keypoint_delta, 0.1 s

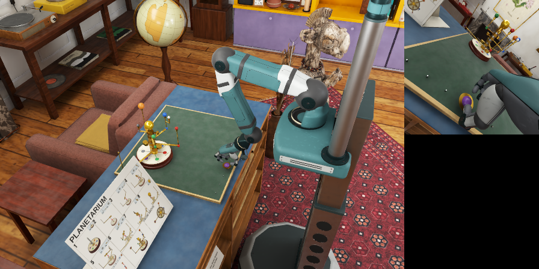R 67 1194 1146, 0 100 0, -91 0 41, 20, tips 17 23 107, 17 71 108, 6 43 74. Base. Camera 1241, -3 66 75, 100 4 0

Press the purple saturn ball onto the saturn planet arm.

R500513500496500502504500498t500505500i500495500m500500500 B500500500
